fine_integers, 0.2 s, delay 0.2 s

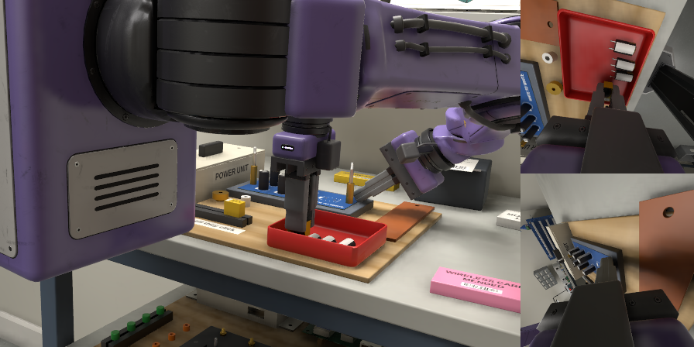R 615 -84 37, -8 78 -62, 7 -62 -78, 0. L 406 -97 41, 1 0 -100, -99 -11 -1, 15. Base. Camera -258 -519 288, 78 58 -23, 61 -79 5
61468,-8445,3718,-22431,-1218,524,0,40590,-9659,4149,-23340,20887,-97,1474,0,0,0

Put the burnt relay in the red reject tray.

61388,-8410,2027,-22686,-1261,569,0,40817,-9675,4021,-23343,20885,-94,2974,20,1,-1
